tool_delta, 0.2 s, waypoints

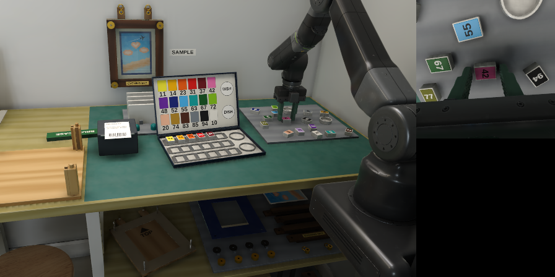R 332 554 1326, 0 100 0, 98 0 20, 43. Base. Camera 1382, 2 45 89, 100 -5 0

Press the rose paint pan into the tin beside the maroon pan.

R500500500500500500460 B500500500
